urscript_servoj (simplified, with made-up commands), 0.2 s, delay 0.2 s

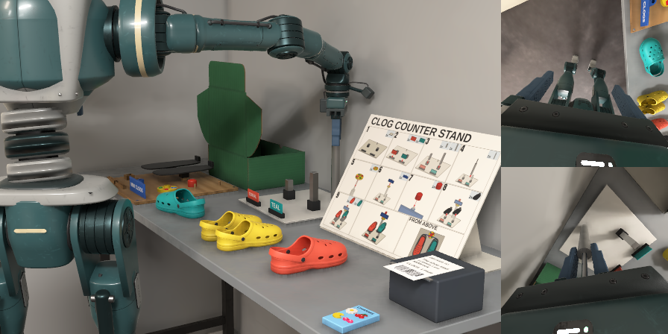R joints 87 69 -108 44 -75 75 -106, 428 -661 971, 0 1 -100, -98 19 0, 25. L joints 107 24 -100 132 -81 78 -75, 271 51 1077, 0 0 -100, 0 -100 0, 110. Torso joints 491. Base. Camera -1431 -455 1294, 98 1 -21, 1 -100 -1
right: servoj([1.5126, 1.2036, -1.8851, 0.7593, -1.3056, 1.3056, -1.8539])
right: rq_move(198)
left: servoj([1.8644, 0.4261, -1.7506, 2.3037, -1.4069, 1.3531, -1.3044])
left: rq_move(0)
set_torso([0.491])
set_base([0.000, 0.000, 0.0000])

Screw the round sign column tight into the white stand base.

right: servoj([1.5089, 1.1970, -1.8823, 0.7489, -1.3066, 1.3124, -1.4549])
right: rq_move(203)
set_base([0.000, 0.000, 0.0001])
